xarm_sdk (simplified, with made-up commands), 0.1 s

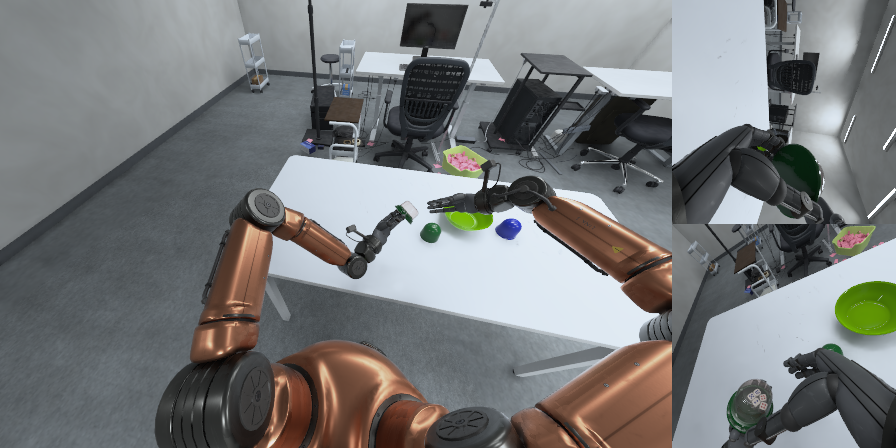R 556 -155 248, -11 93 -35, 73 -17 -66, 81, tips 13 -9 104, 18 88 104, 3 89 105, -10 89 102. L 546 -78 204, 38 -66 65, -84 5 54, 65, tips 12 9 104, 17 -68 105, 3 -70 105, -11 -68 102. Camera 55 16 708, 62 14 -77, 22 -98 0
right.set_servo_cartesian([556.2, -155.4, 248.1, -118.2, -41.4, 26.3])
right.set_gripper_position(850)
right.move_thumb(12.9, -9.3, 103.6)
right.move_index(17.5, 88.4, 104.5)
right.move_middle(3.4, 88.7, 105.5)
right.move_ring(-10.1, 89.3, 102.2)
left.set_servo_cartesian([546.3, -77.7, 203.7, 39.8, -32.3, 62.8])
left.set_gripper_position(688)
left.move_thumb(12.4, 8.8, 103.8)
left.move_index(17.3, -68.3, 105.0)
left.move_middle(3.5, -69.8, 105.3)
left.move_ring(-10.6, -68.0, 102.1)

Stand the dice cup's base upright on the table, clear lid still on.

right.set_servo_cartesian([555.5, -137.1, 237.0, -116.1, -41.2, 24.9])
right.set_gripper_position(786)
right.move_thumb(12.8, -2.7, 104.1)
right.move_index(17.5, 84.1, 105.2)
right.move_middle(3.4, 84.6, 105.5)
right.move_ring(-10.1, 84.3, 102.2)
left.set_servo_cartesian([546.5, -77.5, 203.6, 39.8, -32.3, 62.8])
left.set_gripper_position(527)
left.move_thumb(11.5, -15.6, 106.9)
left.move_index(16.4, -56.4, 103.5)
left.move_middle(4.2, -62.9, 104.7)
left.move_ring(-9.7, -63.7, 101.3)
